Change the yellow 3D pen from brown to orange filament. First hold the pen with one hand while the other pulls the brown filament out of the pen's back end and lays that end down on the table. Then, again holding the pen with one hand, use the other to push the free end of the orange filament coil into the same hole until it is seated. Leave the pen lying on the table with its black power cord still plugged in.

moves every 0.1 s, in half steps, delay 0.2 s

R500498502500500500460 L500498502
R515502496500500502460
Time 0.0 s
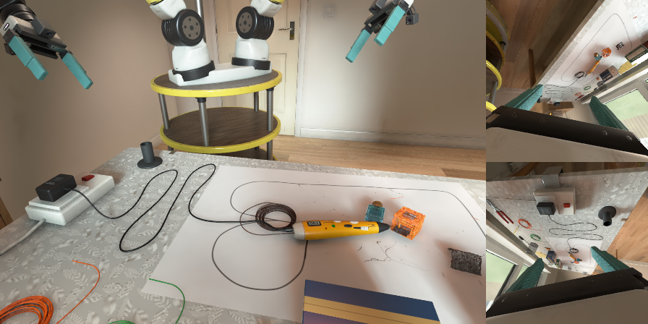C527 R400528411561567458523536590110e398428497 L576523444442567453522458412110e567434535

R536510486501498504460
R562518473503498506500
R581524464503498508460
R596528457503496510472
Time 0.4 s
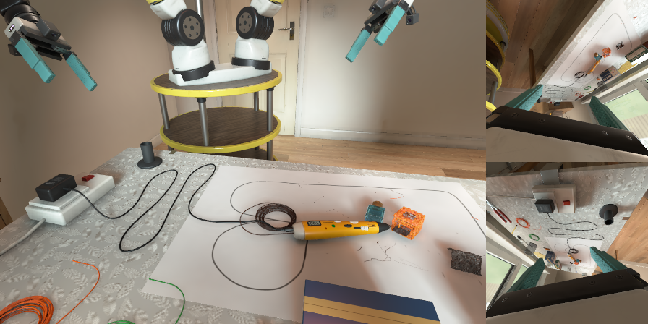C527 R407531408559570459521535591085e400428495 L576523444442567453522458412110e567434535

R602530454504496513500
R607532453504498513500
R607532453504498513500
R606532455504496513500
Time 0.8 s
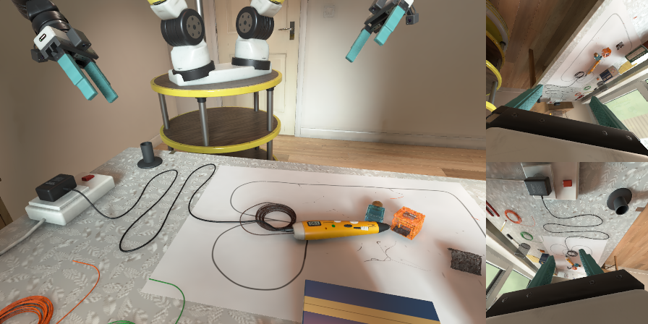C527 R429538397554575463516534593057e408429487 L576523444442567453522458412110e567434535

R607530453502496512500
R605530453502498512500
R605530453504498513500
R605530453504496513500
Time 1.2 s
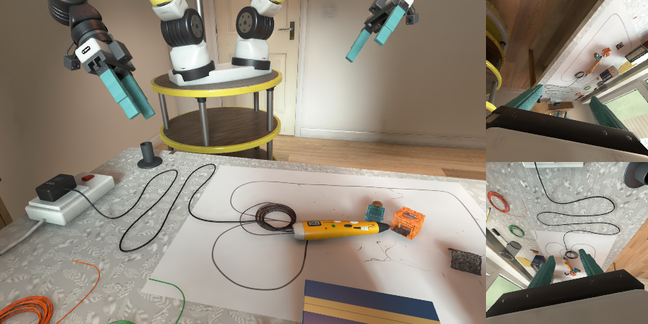C527 R452545386548581468510532594057e418433476 L576523444442567453522458412110e567434535

R607530453502496512500
R607530453502498512500
R605530453502498512500
R605532453504496513500
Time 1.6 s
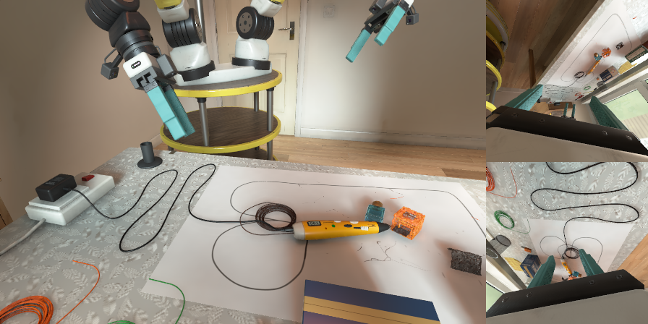C527 R475553375541587472504529596057e436440464 L576523444442567453522458412110e567434536

R605532453504496513500
R605530451503498510500
R603530452503498510500
R590532459503496510500
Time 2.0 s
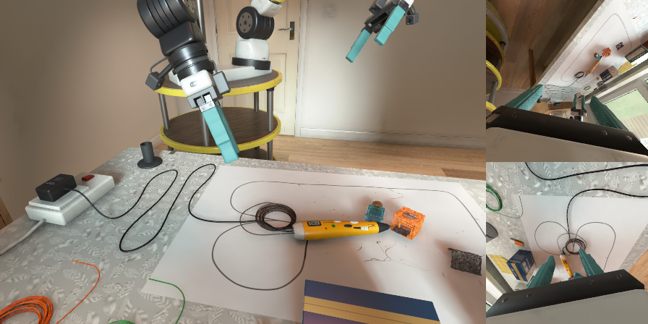C527 R498560364534591477499525597057e458453455 L576523444442567453522458412110e566434536

R575534465501498508500
R554540472499500506500
R534548482
R522550487
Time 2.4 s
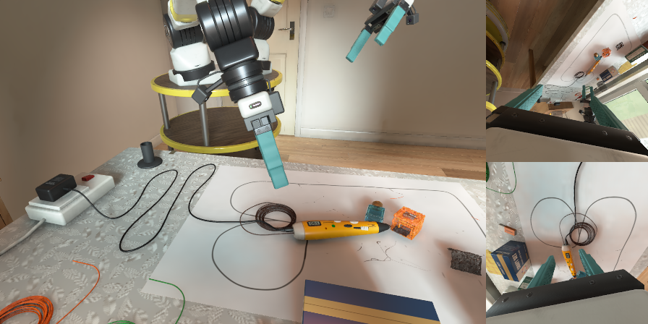C527 R515568356528594479496523597057e473471449 L576523444442567453522458412110e566434536

R513546490
R509532493
R502514498
hold
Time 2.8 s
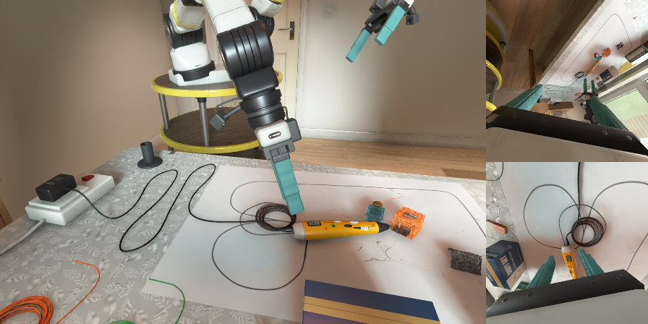C527 R519578353528594479496523597057e475482446 L576523444442567453522458412110e566434536

hold
hold
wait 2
R498496504
hold
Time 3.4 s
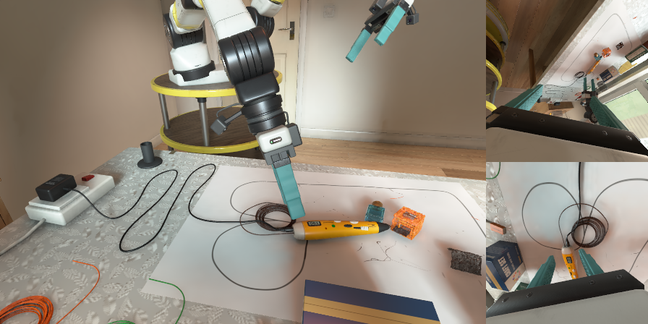C527 R519578353528594479496523597057e475482446 L576523444442567453522458412110e566434536

hold
R500498502500498500493
R512508501
R522520501
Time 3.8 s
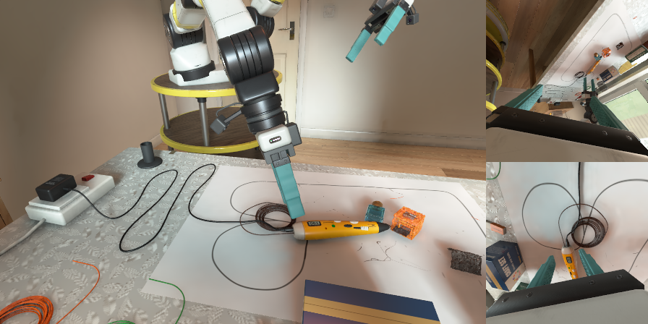C527 R519578353528594479495523597057e475482446 L576523444442567453522458412110e566434536

R528528499
R527528497500498500500
R520530498
R514528498
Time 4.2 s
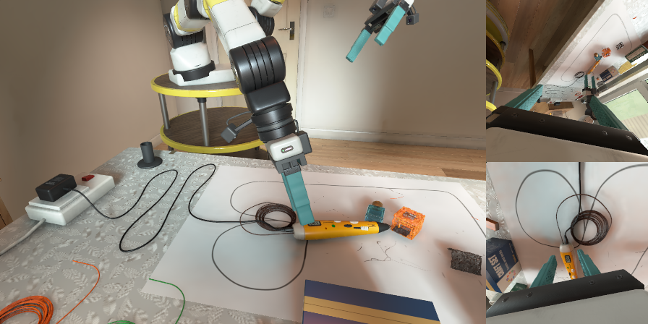C527 R525583352528594480494523597050e478491446 L576523444442567453522458412110e566434536

R508526497
R506524499
R502514500
R500502502
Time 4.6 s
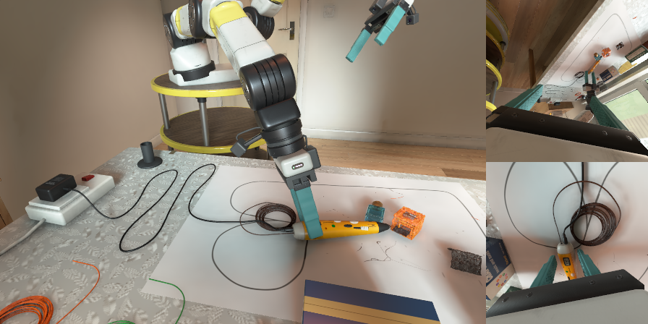C527 R528590351528594480494523597050e479500445 L576523444442567453522458412110e566434536

hold
hold
R498500504500500498460
R498500504500500498460
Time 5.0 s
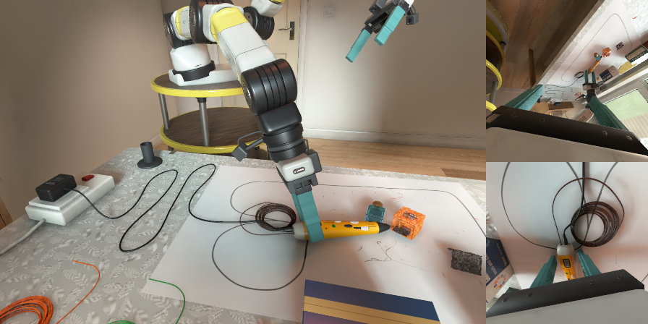C527 R528590351528594480494523597050e480501445 L576523444442567453522458412110e566434536

R500500504500500500460
R500500504500500500461
hold
hold
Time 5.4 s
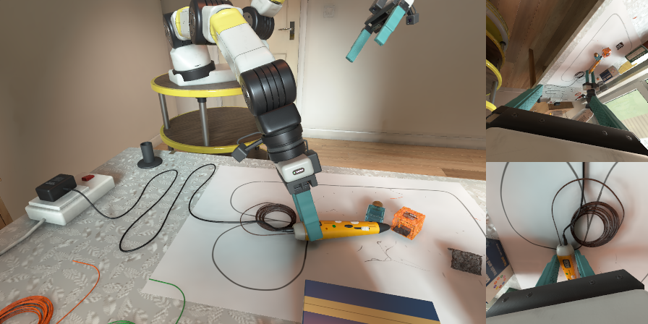C527 R528590351529594480494522597037e479502445 L576523444442567453522458412110e566434536

R498480504 L488512484498502498460
R497458506498500502500 L478528463495504495460
R498442514494500501500 L467540443493506495460
R497440524492500499500 L460546433491506493460
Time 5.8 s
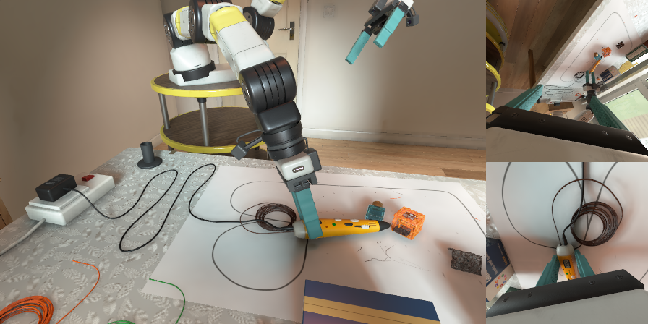C527 R528586351529594480494523597036e479498445 L574526440443567453520456412100e567436533

R498450534486500498500 L458548430491506493474
R497464542480500500500 L460546433493506493500
R496476550474502499500 L460548431491506491500
R493490554468502498500 L457554424491506491500
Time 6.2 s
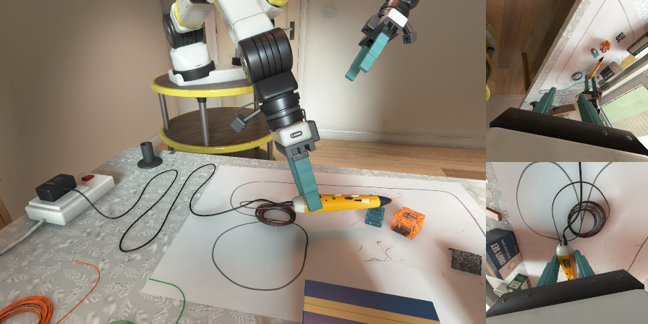C527 R528576357529591469494534594036e480472451 L566537425443567453513450414052e568444523

R495498558466500500500 L457554424491506493500
R495500558468500500500 L462552429493506495500
R497500554474502499500 L469544438495504495500
R496502546482502498500 L476538447495500495500
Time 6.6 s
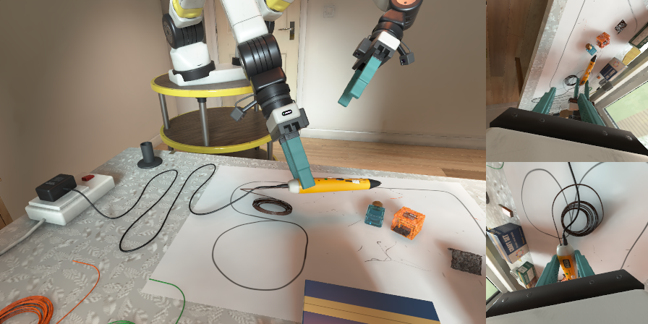C527 R527575369530580448495556583036e477456458 L557549408444567452506445417052e567455510

R498500532490500499500 L480534453
R498498514 L481532457498500498500
L483532458
L485534456498500500500
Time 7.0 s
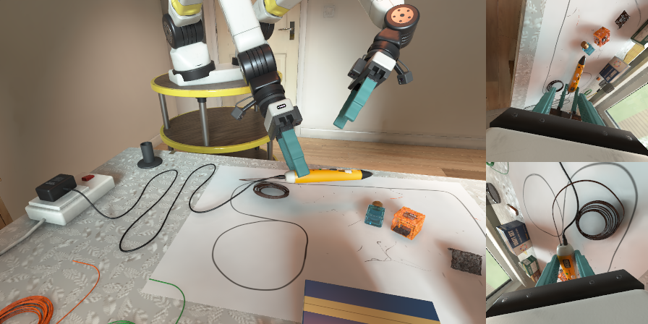C527 R527575376530575441496563578036e476453460 L552557397444567451504443418052e565464502

L485534456
L485534456
L485532458
L485528462
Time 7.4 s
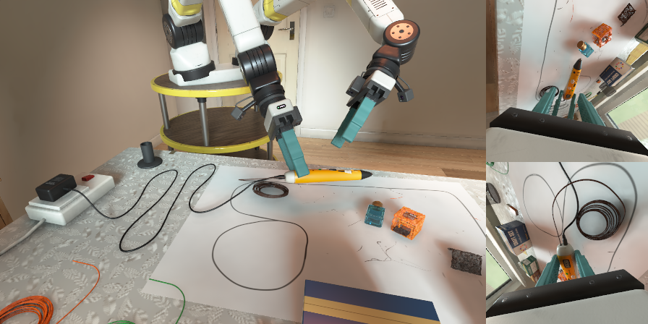C527 R527576376530575441496563578036e476454460 L549565387444567451503443418052e562476494

L489520474
hold
L500500500
hold
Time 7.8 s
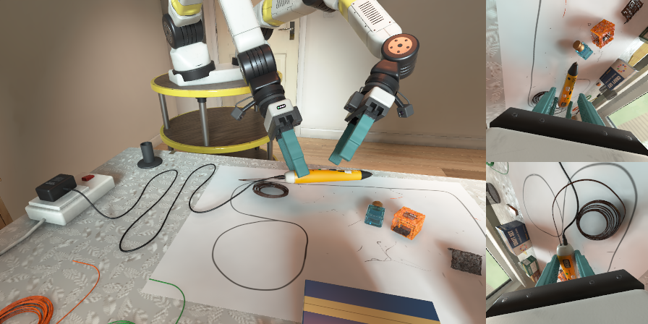C527 R527576376530575441496563578036e476454460 L547570381444567451504443418052e559484490

hold
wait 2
R500500502 L500496504
hold
L500496504
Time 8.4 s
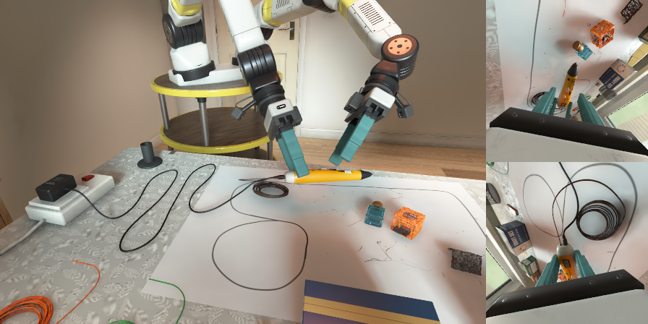C527 R527576376530575441496563578036e476454460 L547569381444567451504443418052e559484490

hold
hold
L491510495
L482522486500500498500
R500498502 L476528483
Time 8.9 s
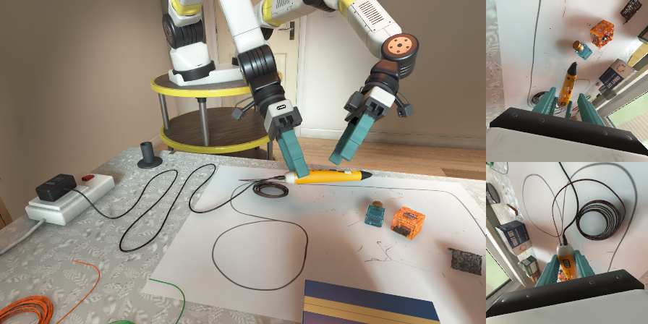C527 R527576376530575441496563578036e476454460 L547569381445567450504443418052e559485490

L478522483
L482520486
L483518490
L489510495
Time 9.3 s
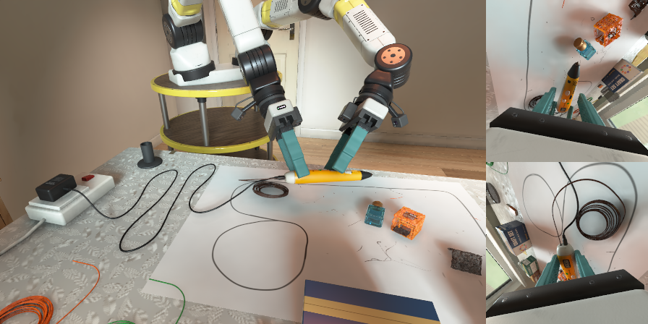C527 R527576376530575441496563578036e476454460 L542575377445568451503443418052e555491486

hold
hold
hold
L500498504500500500460
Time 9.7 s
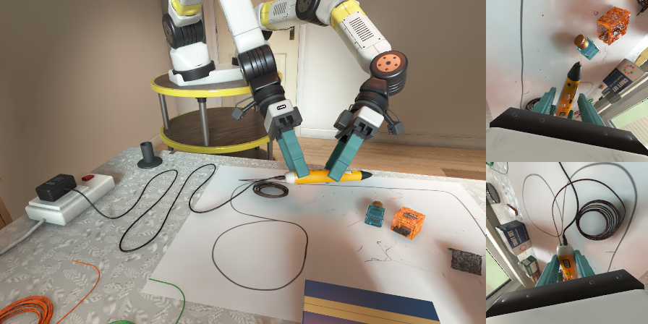C527 R527576376530575441496563578036e476454460 L541577375445568451503443418052e554493486

L500498504500500500460
L500498504500500500460
L500498502500500500460
L500498502500500500468
hold
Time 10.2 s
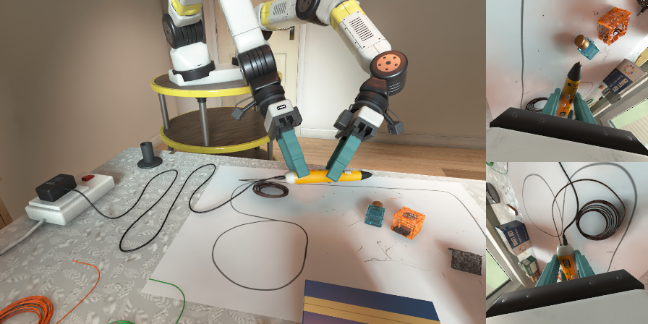C527 R527576376530575441496562578036e476454460 L541577375445568451503443418031e554493486

hold
hold
hold
hold
R500498502500500500516
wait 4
L498496504
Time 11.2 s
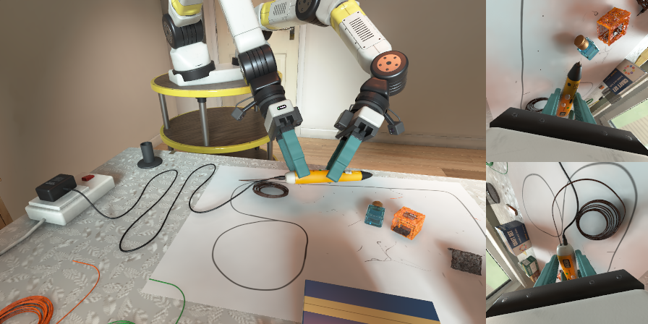C527 R527576376530575441496562578052e476454460 L541578375445568451503443418031e554494485

hold
hold
R495490509
R489474521
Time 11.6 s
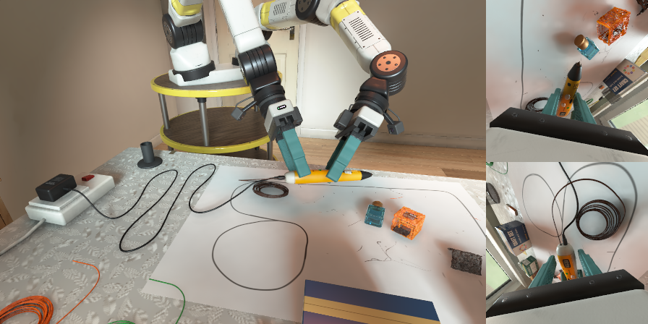C527 R527576376530575441496562578052e476454460 L541577375445568451503443418031e554493486

R483466522506500503500
R478472515515502508500
R475482505525504511500 L500498502494500499500
R476488495531504514500 L500498502484500500500
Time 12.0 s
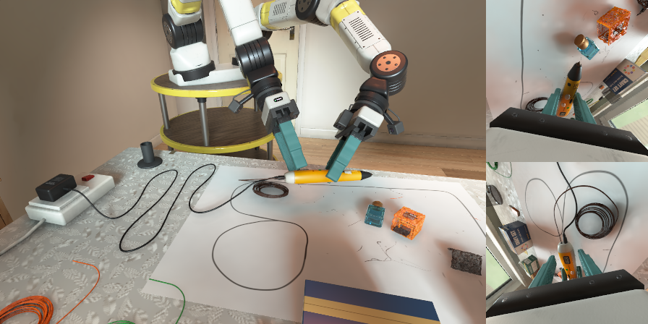C527 R524571379529577444496560580052e476448464 L540577375445568451503443418031e554493486

R479492491531504514500e553522511 L500498502474500501500
R479494491531506514500e543534497 L502498502470500500500
R477492491530506516500e532542486 L502494502470500498500
R477492493530504516500e523550477 L500494502474500499500
